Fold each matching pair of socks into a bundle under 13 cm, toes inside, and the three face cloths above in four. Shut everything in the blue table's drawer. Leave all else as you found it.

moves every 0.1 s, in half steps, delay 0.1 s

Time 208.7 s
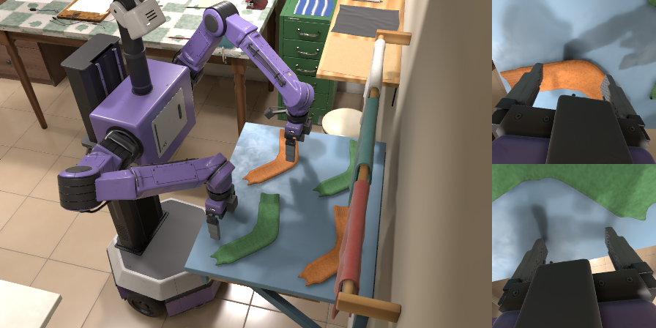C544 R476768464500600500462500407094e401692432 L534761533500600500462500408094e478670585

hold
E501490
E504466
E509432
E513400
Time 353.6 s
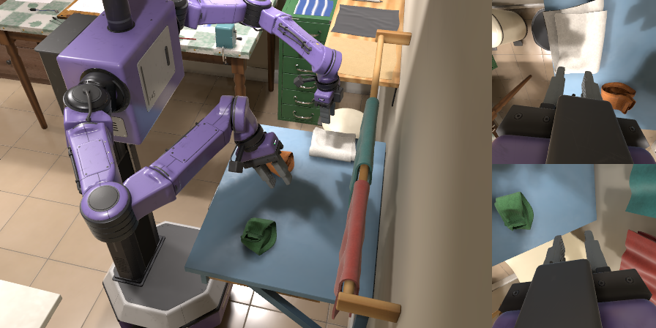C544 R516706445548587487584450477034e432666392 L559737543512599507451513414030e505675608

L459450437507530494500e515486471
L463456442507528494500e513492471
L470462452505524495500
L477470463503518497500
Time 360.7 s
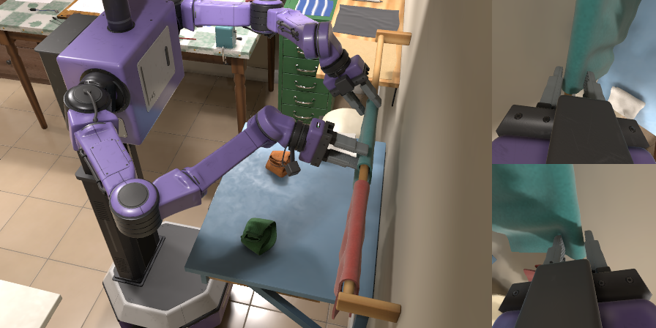C544 R560678436594522474522403494034e443670397 L572678479562576482427565520036e512659565

R500498500500500500497 L500500500500500500497
hold
R500500500500500500497 L500500500500500500497
hold
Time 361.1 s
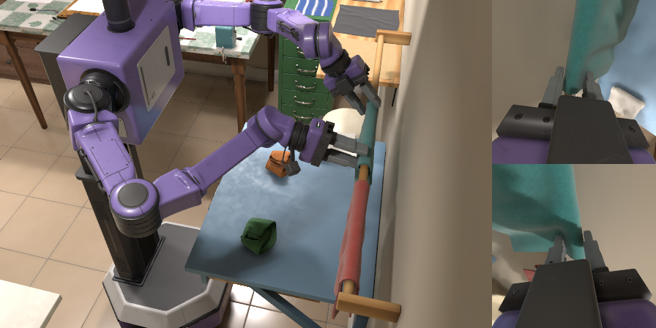C544 R560678436594522474522403494031e443670397 L572678479562576482427565520033e512659565

R500500500500500500497 L498500501500500500497
hold
R498500501500500500497 L500500500500500500497
L500500500
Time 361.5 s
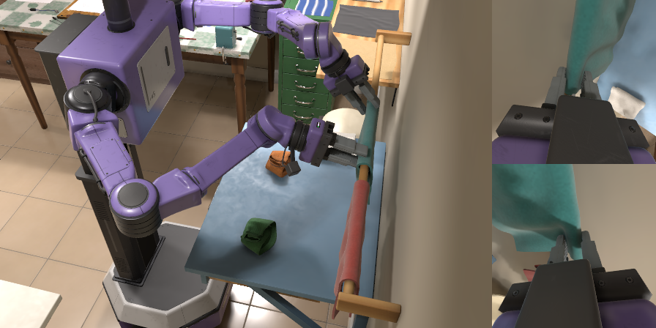C544 R560678436594522474522403494025e443670397 L572678479563576482427565520027e512659565

R498500501500500500497 L498500501500500500497
hold
R500502500500500500497 L498502501500500500497
Re501508502
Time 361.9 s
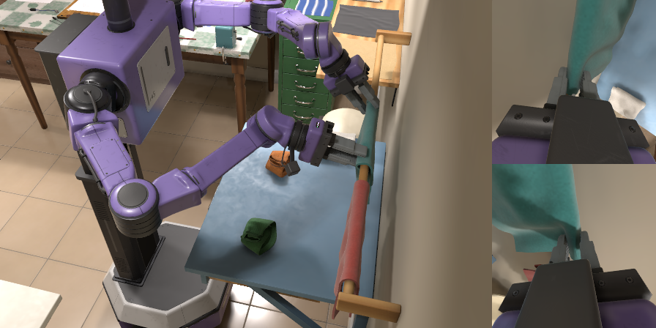C544 R559678436594522474521402494022e443670397 L572678479563576482427565520024e512659565

hold
hold
hold
R502502499
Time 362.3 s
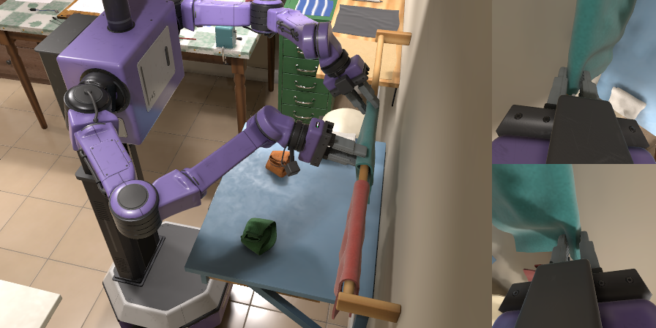C544 R559678436594522474521402494021e442671397 L572678479563575482427566520023e512659565

hold
hold
hold
R500500500 L498500501
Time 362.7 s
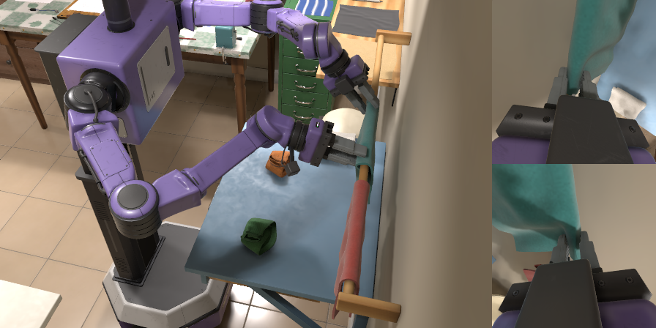C544 R559678436594522474521402494021e442671397 L572678479563575482427566520023e512659565

R498500501 L496498501
R496500501
R496500501 L494496502
R496500501500500500497 L494496502
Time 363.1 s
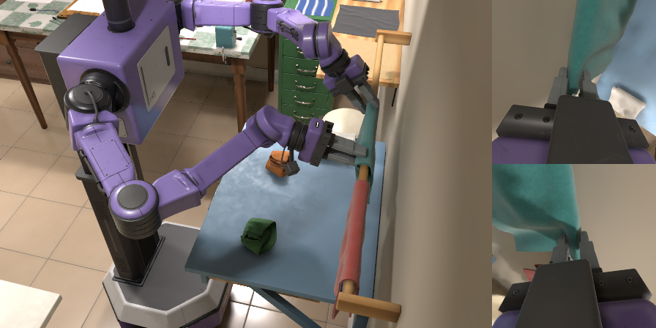C544 R559678436594522474521402494020e442671397 L572678479563576482427565520023e512659566

R496500501 L494496502e501506498
R496500501500500500497 L498498501501500502497
R496500501 L498498501
R498500501501500502497 L498498501500500500497
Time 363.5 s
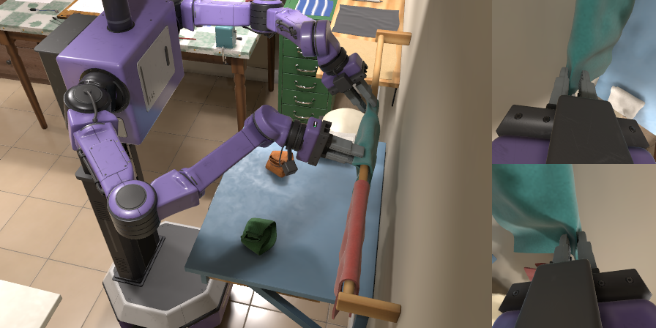C544 R558678436594522474521402494015e442671397 L571677479563576482427565520019e512659565

R496498501
R496498501500500500497 L498498501500500500497
R496498501 L498496501
R498500501500500500497 L498496501500500500497
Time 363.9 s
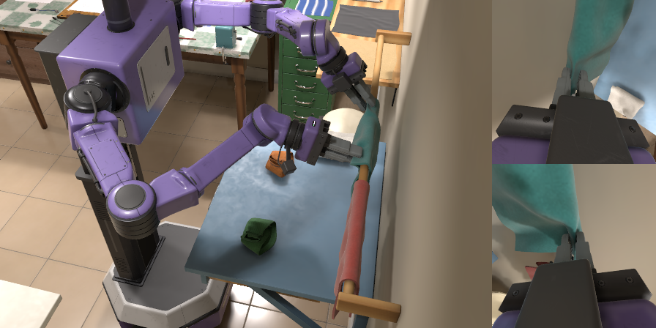C544 R557678436594522474522403494010e441671396 L571676479563576482427565520014e512659566

R496500501 L498496501
L498498501500500500497
hold
L500502500501500502497
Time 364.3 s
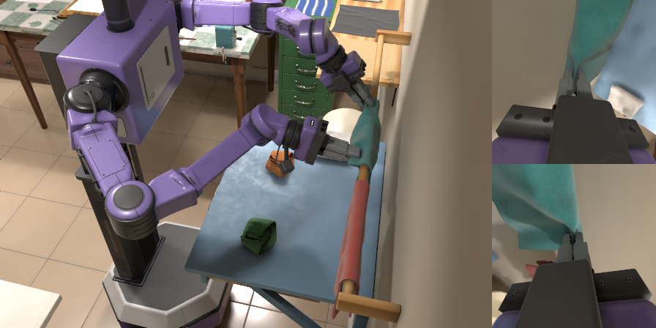C544 R556678436594522474521403494007e441671396 L570675479563576482427565520009e512659566

hold
hold
hold
hold
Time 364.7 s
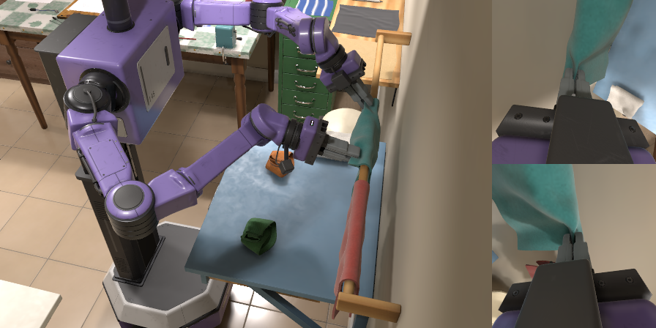C544 R556677436594522474521403494007e441671396 L570675479563576482427565520006e512658566

hold
hold
hold
hold
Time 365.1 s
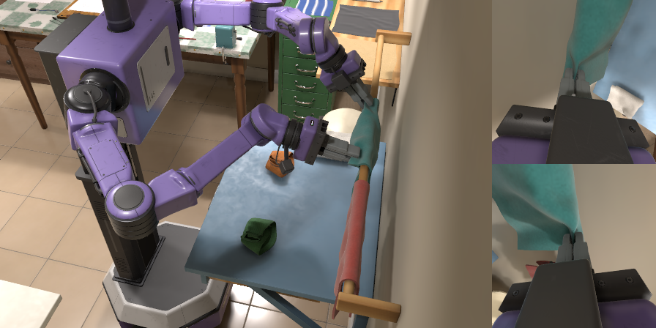C544 R556678436594522474521403494007e441671396 L570675479563576482427565520006e512658566

hold
hold
hold
R500492500502500506497 L500496500500500500497
